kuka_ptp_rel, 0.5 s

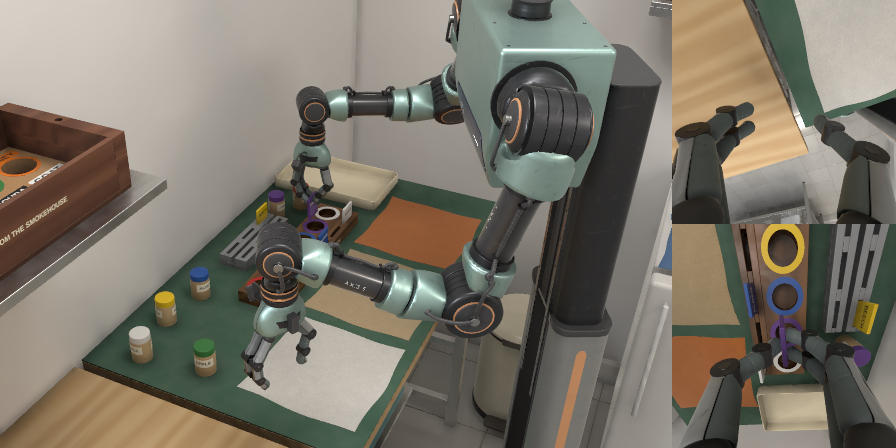R joints -6 38 102 38 -92 34, 390 -415 131, 0 0 -100, 89 -45 0, 1, tips 0 -10 145, 12 8 146, -12 9 146. L joints 8 -3 105 -3 -113 37, 449 224 179, 0 0 -100, -80 -61 0, 66, tips 0 42 146, 12 -41 146, -12 -41 146. Torso joints 901. Base. Camera 410 1232 1106, -4 -84 -54, -100 4 2

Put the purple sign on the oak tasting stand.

R: PTP_REL {A1 -10.18, A2 3.14, A3 3.08, A4 1.34, A5 8.12, A6 2.60}
R: GRIP(0.5)
L: PTP_REL {A1 0.15, A2 0.03, A3 -0.26, A4 0.04, A5 0.06, A6 0.02}
L: GRIP(66.3)
